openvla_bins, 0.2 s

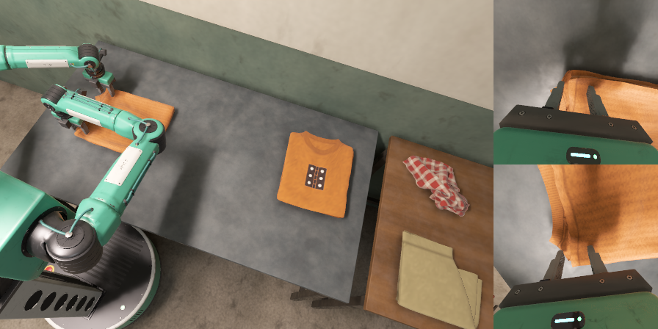R -676 -144 1271, -9 41 91, 94 33 -6, 44. L -608 -316 1360, -8 42 90, 94 32 -6, 44. Base. Camera 1175, 8 -42 -90

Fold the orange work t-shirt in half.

132 126 121 128 127 126 121 131 125 121 129 128 130 120 128 128 128
